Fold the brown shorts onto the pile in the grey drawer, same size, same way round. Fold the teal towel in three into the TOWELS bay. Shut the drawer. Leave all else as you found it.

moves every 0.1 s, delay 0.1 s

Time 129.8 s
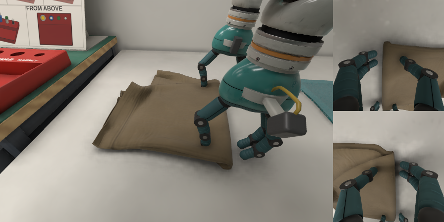C541 R540555344490600502598510482050t500466646i512533647m488533647e585482281 L531555293490599502402489517050t500534645i512467646m488468646e462486292 E506540

R500504500 L500503500
R499504500 L500503500
R500504500 L500503500
R500504500t500499500 L499504501
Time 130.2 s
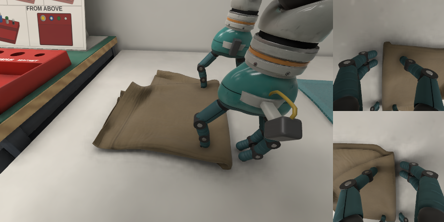C541 R540556345490600502598510482050t500466646i512533646m488533647e585483282 L531556293489599502402489517049t500534645i512467646m488468646e462487292 E506540

L499504501
Lt500500501m500499501
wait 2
Rt500499500 Lm500498501
Rt500505500i500496500m500495500 Lt500495500i500504501m500504501
L499502501500500500500
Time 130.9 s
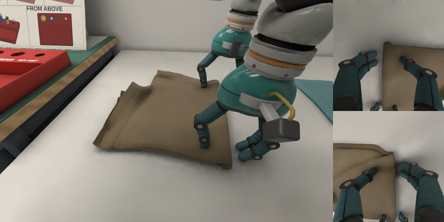C541 R540556345491600502598509482049t500466645i512533646m488533646e584483282 L531557293490599502402490518049t500534646i512467646m488468646e462487292 E506540

R500503500t500505500i500495500 Lt500494499i500505500m500505500
R500502500t500505500i500496500m500496500 Lt500494500i500506500m500505500
Rt500505500i500496500m500496500 Li500506500m500505500
Rt500505500i500496500m500496500 Lt500495500i500505500m500505500
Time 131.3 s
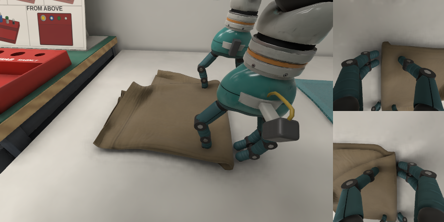C541 R540556345490600502598510482040t500471646i512528646m488528646e585483282 L530557293490599502402490518039t500529646i512473647m488473647e462487292 E506540

Rt500505500i500496501m500496501 Lt500494500i500505500m500505500
Rt500505500i500496501m500496501 L501502500t500499500i500506500m500505500
R501503500t500506500i500496500m500495500 Lm500505500
Rt500506500i500494500m500494500 Li500506500m500505500
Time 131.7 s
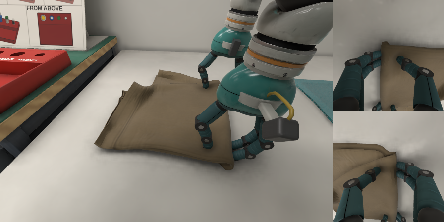C541 R540556345490599502598510482033t500474646i512524647m488524647e585483282 L530557293489599502402489518032t500528646i512479647m488478647e462487292 E506540

Rt500501500i500494500m500494500 Li500506500m500505500
R502504500i500495500m500494500 L500503500i500506500m500505500
Rt500501499i500494499m500493499 Li500507500m500506500
Ri500494499m500493499 Li500507499m500506499
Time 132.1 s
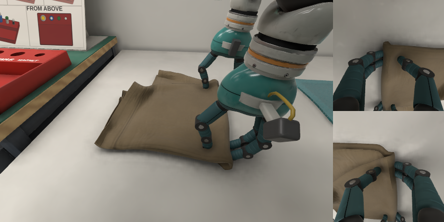C541 R539556345490599502598510482028t500474646i512520647m488520647e584483282 L531557293490599502402489518030t500529646i512482647m488482647e462487292 E506540

Ri500494499m500493499 Li500508499m500506500
Rt500501500i500494500 Lt500498500i500508499m500506500
Rm500494500 Li500508499m500506500
R500504500i500494500m500494500 Li500508499m500507499
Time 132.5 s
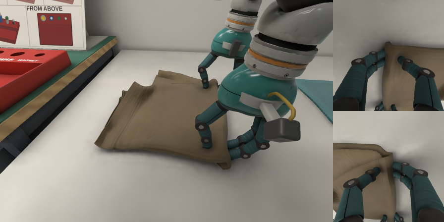C541 R540557345490599502598510482026t500473646i512515647m488516647e584483282 L531557293490599502402489518026t500530646i512487648m488486648e462487292 E506540

Ri500493499m500493499 Lt500498499i500508499m500508499
Ri500493499m500492499 Li500508499m500508499
R500504500t500502499i500492499m500492499 Lt500498499i500508499m500508499
R500503500m500498499 Lt500499500i500507499m500508499
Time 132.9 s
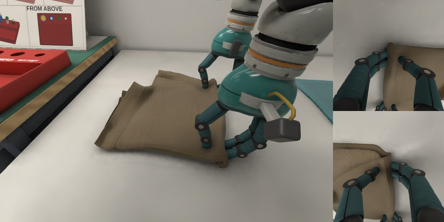C541 R540557345490599502598510482024t500471646i512512648m488513648e584483282 L531557293490599502402489518022t500531646i512493648m488491648e462487292 E506540

Rt500502499i500492499 Li500504499m500503499
Rt500501500i500492499 Lt500488497i500510495m500510495
Rt500501500i500492499 Lt500477493i500517491m500517491
Rt500506499i500494497m500495498 Lt500471489i500522487m500521488
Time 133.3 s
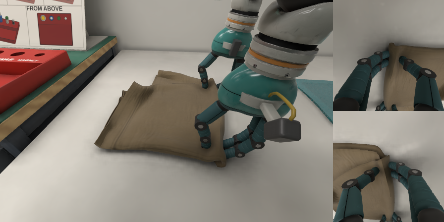C541 R540557345490599502598510482022t500470646i512507648m488512647e585483282 L531557293490599502402489518018t500531646i512496648m488495647e462487292 E506540

R499504500t500517495i500487493m500487495
Rt500526490i500481489m500480491 Lt500479492i500517491m500515492
Rt500527489i500480489m500481491
Rt500522491m500485493 Lm500515492
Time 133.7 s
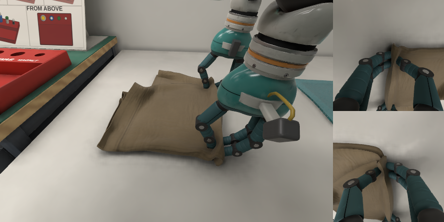C541 R539557345490599502598510482005t500478643i512499644m488502643e585483282 L531557293490599502402489518003t500522643i512502645m488501644e462487292 E506540

R502504500 Lt500479492i500517490
L499504500
Ri500484491 Lm500515491
L500503500
hold
R502505500
L499503500
R502504500
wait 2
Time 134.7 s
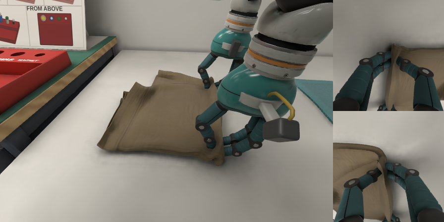C541 R539557345490599502598511482005t500479643i512499644m488502644e585483282 L531557293490599502402490518003t500522643i512502645m488502644e462487292 E506540

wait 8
R500499500 L498498501
R499493500 L497493501
R497485501t500522491 L496485501
R495479501 L494479502
R493477500m500486493 L492478502m500516491
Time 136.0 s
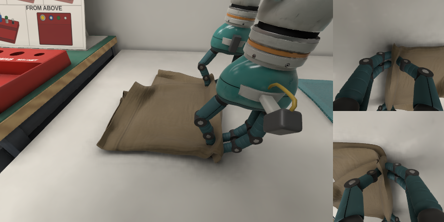C541 R538552344490600502598510482004t500479643i512499644m488502644e585479282 L529552293490599502402490518003t500522643i512502645m488502644e460484293 E506540

R492479500499500499500i500483491 L492479501499500499500
R490479500499500498500 L490479500
R489479500499500498500t500522491 L489479501499500498500i500518490
R488480500499500498500 L489479500
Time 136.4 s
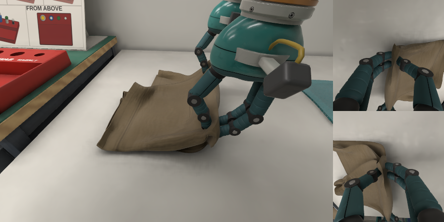C541 R535543344492600501598508482004t500479644i512499645m488501644e583475283 L526543294491600502402491518003t500522643i512502645m488502644e456481295 E506540

R489481500499500498500 L489479500499500498500t500478491
R489480500500500498500 L489480500
R489480500500500498500 L489480501500500498500
R489479499499499498500i500482490 L489479500500500498500
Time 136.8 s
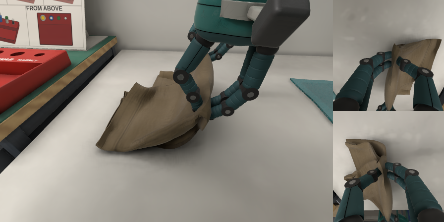C541 R530534344495600501598505482004t500479644i512499645m488501644e579470285 L521534294494600500402494518003t500522643i512502645m488502645e449476296 E506540

R489480500499500498500 L489479500
R489480500499500498500t500523490 L489479501499500499500
R489479500499500498500m500485492 L489479501499500498500
R489479500500500498500 L488480500500500498500
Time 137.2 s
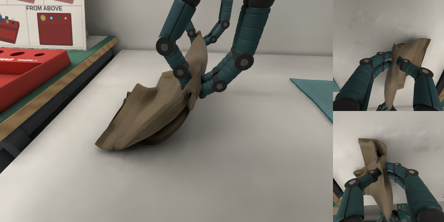C541 R525525344498600500598502482004t500479644i512499645m488501644e574465286 L516525294497600500402497518003t500522643i512502645m488502645e443472297 E506540

R490480500500500498500 L489480500500500498500e486487500
R492479500 L492478500
R494478500 L494477500
R495477500 L495477500
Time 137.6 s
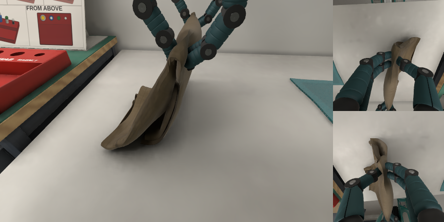C541 R521514344500600500598500482004t500479644i512499645m488501644e568458286 L512514294500600500402500518003t500522643i512502645m488502645e436465296 E506540

R495477500 L495477500
R495477500 L495478500
R495478500 L495478500e496479499
R495477500 L495477500e495473497
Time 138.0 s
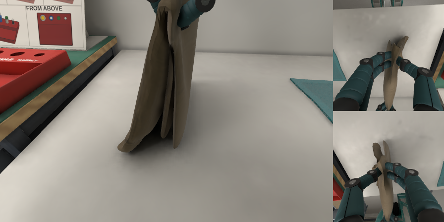C541 R519504344500600500598500482004t500479644i512499645m488501644e565453286 L509504294500600500402500518003t500522643i512502645m488502645e435458296 E506540

R495477500 L495477500e495477497
R496482500 L496481499
R497489500 L497488500
L499493500
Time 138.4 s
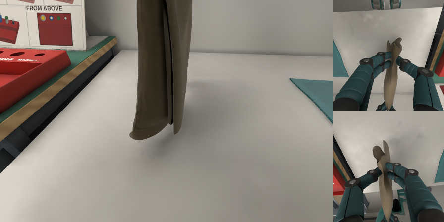C541 R517495344500600500598500482004t500479644i512499645m488501644e561449286 L507495294500600500402500518003t500522643i512502645m488502645e433451295 E506540

R500497500
hold
L500500500
R500500500
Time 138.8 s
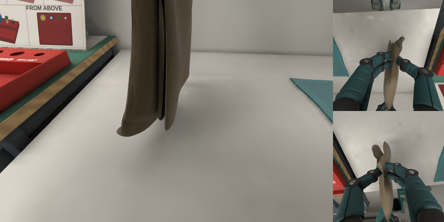C541 R516494344500600500598500482004t500479644i512499645m488501644e561448285 L507494294500600500402500518003t500522643i512502645m488502645e433451295 E506540

hold
hold
hold
hold
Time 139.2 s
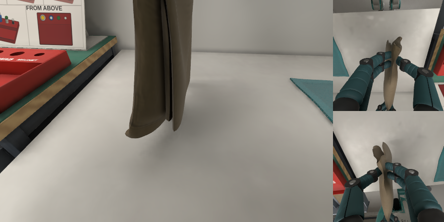C541 R516494344500600500598500482004t500479644i512499645m488501644e561448285 L507494294500600500402500518003t500522643i512502645m488502645e433451295 E506540

hold
hold
hold
hold
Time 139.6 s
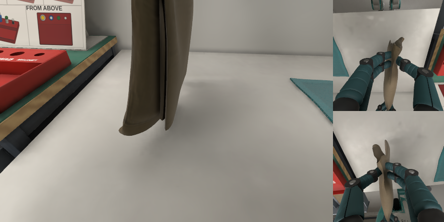C541 R516494344500600500598500482004t500479644i512499645m488501644e561448285 L507494294500600500402500518003t500522643i512502645m488502645e433451295 E506540

hold
hold
hold
hold
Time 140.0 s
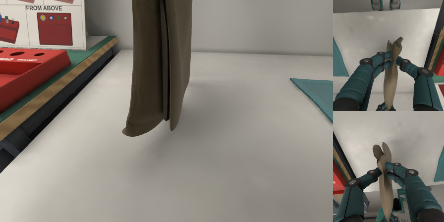C541 R516494344500600500598500482004t500479644i512499645m488501644e561448285 L507494294500600500402500518003t500522643i512502645m488502645e433451295 E506540

hold
hold
hold
hold
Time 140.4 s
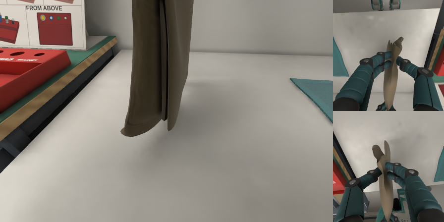C541 R516494344500600500598500482004t500479644i512499645m488501644e561448285 L507494294500600500402500518003t500522643i512502645m488502645e433451295 E506540

hold
hold
hold
hold
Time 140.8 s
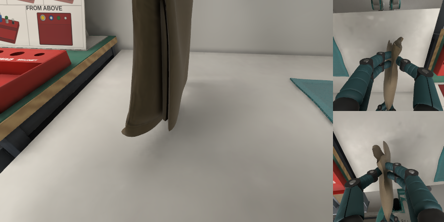C541 R516494344500600500598500482004t500479644i512499645m488501644e561448285 L507494294500600500402500518003t500522643i512502645m488502645e433451295 E506540

hold
hold
hold
hold
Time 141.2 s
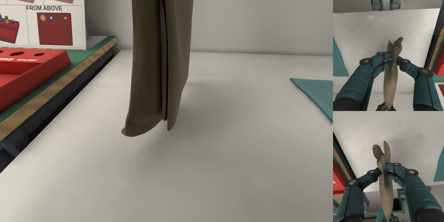C541 R516494344500600500598500482004t500479644i512499645m488501644e561448285 L507494294500600500402500518003t500522643i512502645m488502645e433451295 E506540

hold
hold
hold
hold
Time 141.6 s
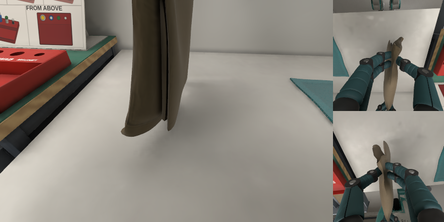C541 R516494344500600500598500482004t500479644i512499645m488501644e561448285 L507494294500600500402500518003t500522643i512502645m488502645e433451295 E506540

hold
hold
hold
hold
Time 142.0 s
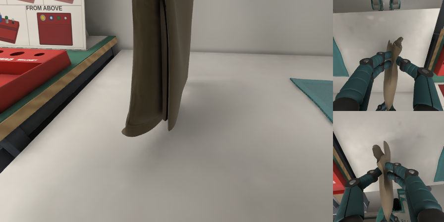C541 R516494344500600500598500482004t500479644i512499645m488501644e561448285 L507494294500600500402500518003t500522643i512502645m488502645e433451295 E506540

hold
hold
hold
hold
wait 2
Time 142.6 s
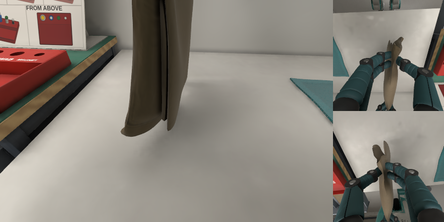C541 R516494344500600500598500482004t500479644i512499645m488501644e561448285 L507494294500600500402500518003t500522643i512502645m488502645e433451295 E506540

hold
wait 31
R502499500500502500500 L498500501500503500500
R504499499500505500500 L496499502500505500500
R507499499500508500500 L493499503500508500500
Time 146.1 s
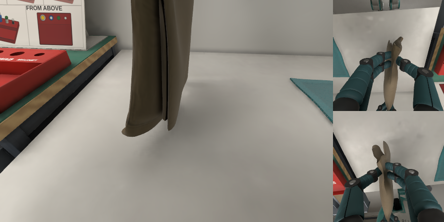C541 R517494344500600500598500478004t500479644i512499645m488501644e562448285 L506494294500600500402500521003t500522643i512502645m488502645e432451295 E506540

R509499498500510500500 L492499504500510500500e491494497
R510499498500510500500 L491500504500511501500e490488496
R510499498500511500500 L491499504501512501500e491492497
R510501498500511500500 L492500505500511500500e491500499
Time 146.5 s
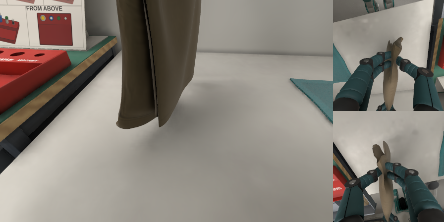C541 R521494343500600500594500465004t500479644i512499645m488501644e566448285 L503494296500600500406500535003t500522643i512502645m488502645e429449294 E506540

R510499498500511500500 L492499506500511500500
R509499497500511500500 L491499507500511500500
R509498496500512500500 L492499507500512500500
R509499495500512500500 L492499507500511500500
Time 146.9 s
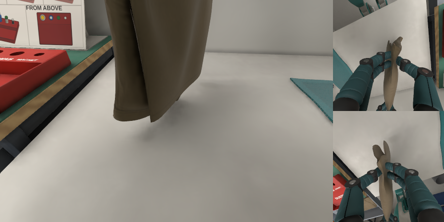C541 R525493342500600500587500450004t500479644i512499645m488501644e571448285 L499493298500600500414500551003t500522643i512502645m488502645e426449293 E506540

R509499495500511500500 L492499507501511500500
R508499496499511500500 L492500507501511500500
R507499495499511500500 L493499507500512500500
R507499494500511500500 L493499508500511500500
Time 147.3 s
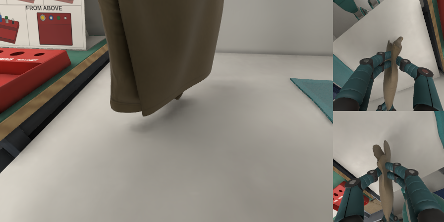C541 R529493340500600500576500436004t500479644i512499645m488501644e576448284 L496493302500600500424500565003t500522643i512502645m488502645e423451293 E506540

R508499494500512500500 L494499509500511500500
R508499494500512500500 L494499509500511500500
R508500494500511500500 L494499508500511500500
R506500494500511500500 L494499509500512500500e496493497
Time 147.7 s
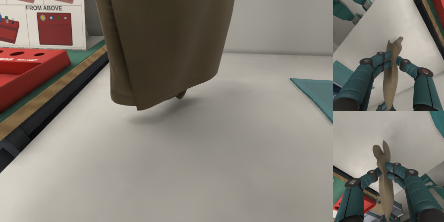C541 R533493337500600500563500422004t500479644i512499645m488501644e582447283 L493493306500600500438500578003t500522643i512502646m488502645e420452292 E506540

R505499493499511500500 L495500510500512500500e496488496
R505498493499511500500 L496499510501511500500e497492497
R506500493500512500500 L496500510501511500500e498499499
R506499493500512500500 L496499510500511500500
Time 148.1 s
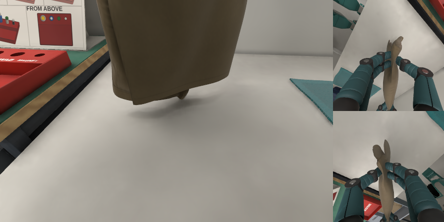C541 R535493335501600500550500413004t500479644i512499645m488501644e585447282 L491493310500600500450500587003t500522643i512502646m488502645e419449291 E506540

R505499492500511500500 L496499510500511500500
R504499492500511500500 L496499511500512500500
R503499492500511500500 L497499511500512500500
R503499492500512500500 L498499511501511500500
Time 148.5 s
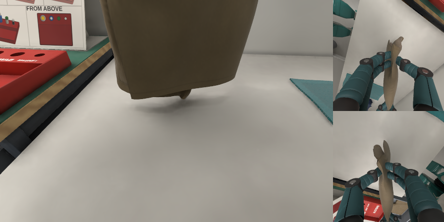C541 R537493331501600500533500405004t500480644i512499645m488501644e590447280 L489493315500600499469500595003t500522643i512502646m488501645e419450291 E506540

R503499492500512500500 L498500511501511500500
R503499492499511500500 L498500511500511500500
R502499491499511500500 L498499511500511500500
R501500491500511500500 L499499511500511500500
